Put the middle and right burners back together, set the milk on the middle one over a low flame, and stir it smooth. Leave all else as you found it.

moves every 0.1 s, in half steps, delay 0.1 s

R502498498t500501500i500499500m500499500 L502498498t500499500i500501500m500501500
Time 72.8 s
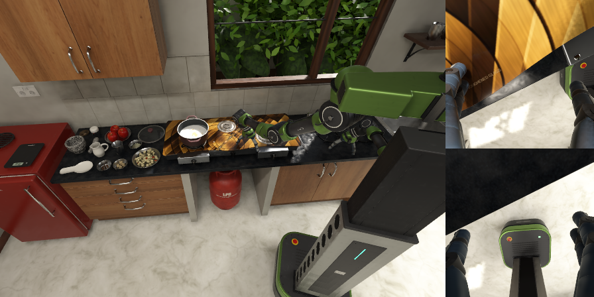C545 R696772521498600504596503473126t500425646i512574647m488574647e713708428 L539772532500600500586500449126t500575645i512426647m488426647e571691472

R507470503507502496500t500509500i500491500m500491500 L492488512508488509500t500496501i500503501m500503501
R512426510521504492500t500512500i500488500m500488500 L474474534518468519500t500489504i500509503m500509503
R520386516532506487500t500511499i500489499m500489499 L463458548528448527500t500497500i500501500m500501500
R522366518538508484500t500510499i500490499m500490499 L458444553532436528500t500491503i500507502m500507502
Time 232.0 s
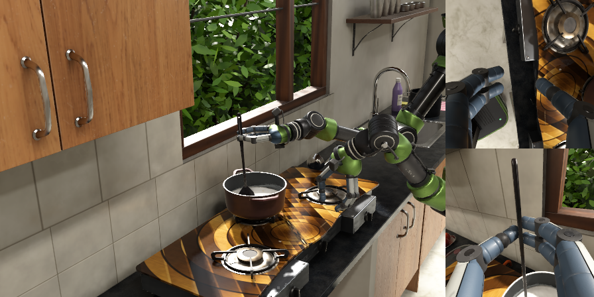C518 R518616632400506506506500600000t500492644i512508646m488508646e654634672 L573642564470595494432483572041t500530646i512472647m488472646e661650576

R582498506
R577498527
R565498550
R547498567
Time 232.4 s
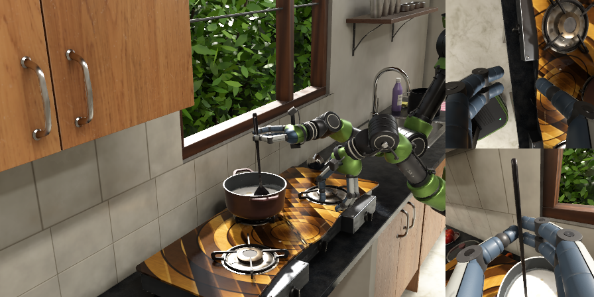C518 R528616633400506506506500600000t500492644i512508646m488508646e662639673 L573642564470595494432483572041t500530646i512472647m488472646e661650576

R524498577
R500498581
R477498576
R455498564
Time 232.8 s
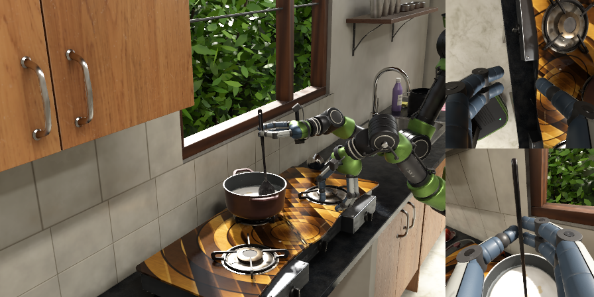C518 R531616645400506506506500600000t500492644i512508646m488508646e667643678 L573642564470595494432483572041t500530646i512472647m488472646e661650576

R437498545
R426498526
R424496499
R430496476
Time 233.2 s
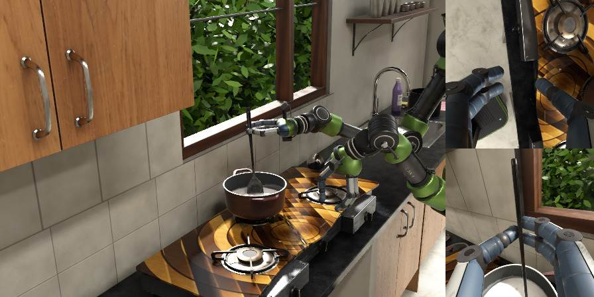C518 R521616652400506506506500600000t500492644i512508646m488508646e660640680 L573642564470595494432483572041t500530646i512472647m488472646e661650576

R443496453
R459498435
R482498425
R506498421
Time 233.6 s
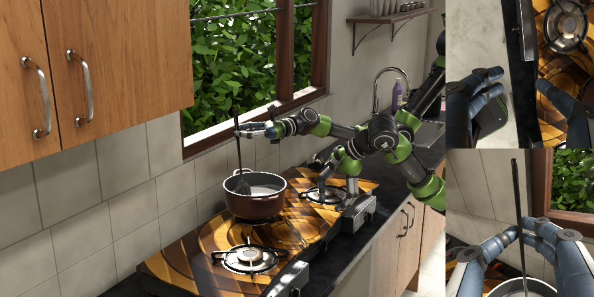C518 R511616644400506506506500600000t500492644i512508646m488508646e651633677 L573642564470595494432483572041t500530646i512472647m488472646e661650576

R531496428
R548496438
R542496459
hold
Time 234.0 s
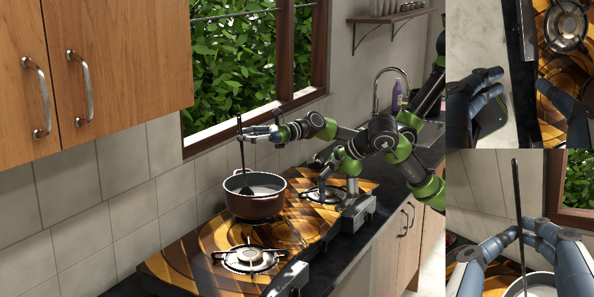C518 R516616633400506506506500600000t500492644i512508646m488508646e652633672 L573642564470595494432483572041t500530646i512472647m488472646e661650576

R512498494
hold
hold
hold
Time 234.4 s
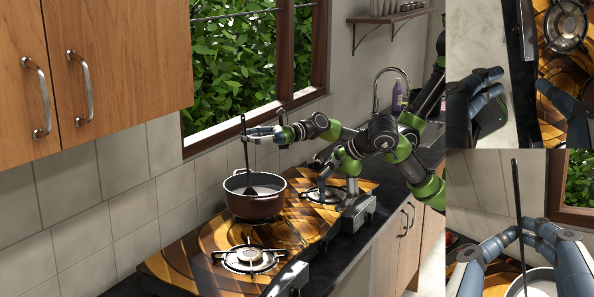C518 R518616631400506506506500600000t500492644i512508646m488508646e654634671 L573642564470595494432483572041t500530646i512472647m488472646e661650576

R531498499
R558498500
R574498512t500520489i500477487
R576498529
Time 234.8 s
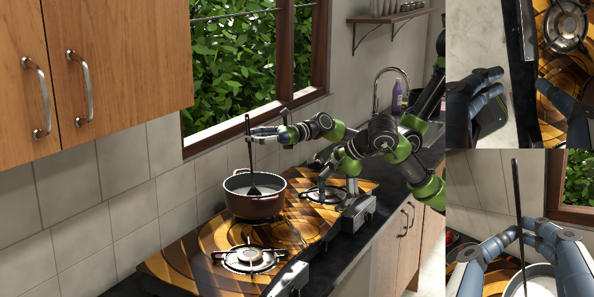C518 R522616631400506506506500600000t500492644i512508646m488508646e657636672 L572642564470595494432483572041t500530646i512472647m488472646e661650576

R565498550
R548498568
R523498578
R500498581
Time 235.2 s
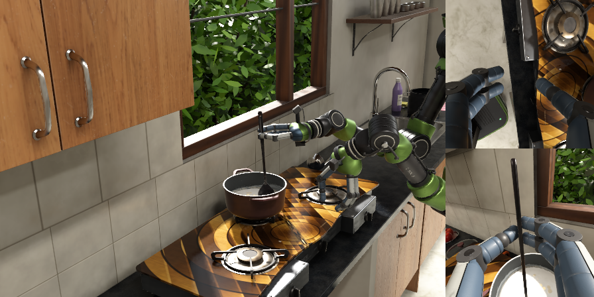C518 R532616640400506506506500600000t500492644i512508646m488508646e667642677 L573642564470595494432483572041t500530646i512472647m488472646e661650576

R475498574
R455498564
R437498545
R426498526
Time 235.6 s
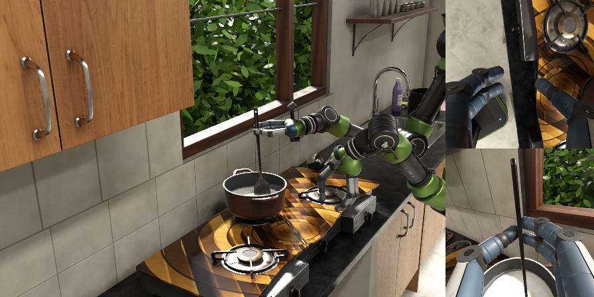C518 R527616650400506506506500600000t500492644i512508646m488508646e665642680 L573642564470595494432483572041t500530646i512472647m488472646e661650576

R424498499
R430496476
R444496451
R459496435
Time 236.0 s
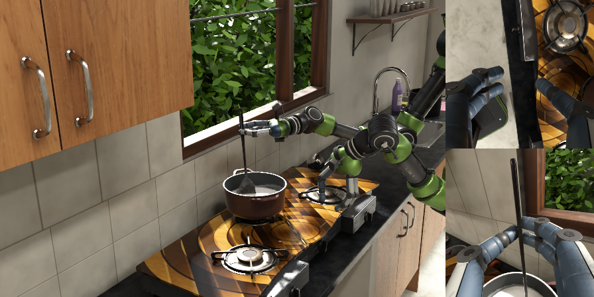C518 R515616650400506506506500600000t500492644i512508646m488508646e655636679 L572642564470595494432483572041t500530646i512472647m488472646e661650576

R482498425
R506498421
R531498428
R552496439
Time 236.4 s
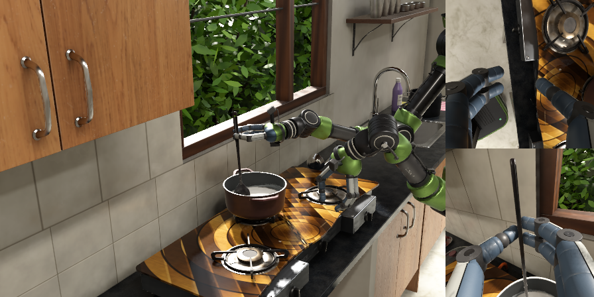C518 R512616637400506506506500600000t500492644i512508646m488508646e650632674 L573642564470595494432483572041t500530646i512472647m488472646e661650576

R570496459
R580496479
R582498506
R577498527
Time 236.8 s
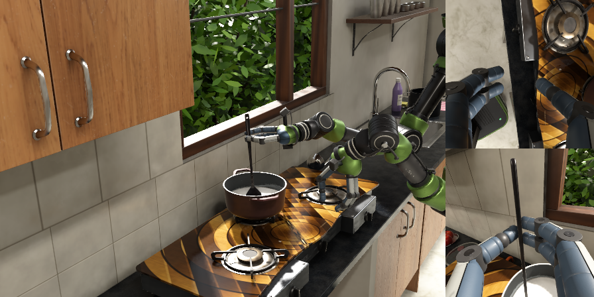C518 R522616631400506506506500600000t500492644i512508646m488508646e657636672 L573642564470595494432483572041t500530646i512472647m488472646e661650576

R565498550
R547498567
R524498577
R500498581
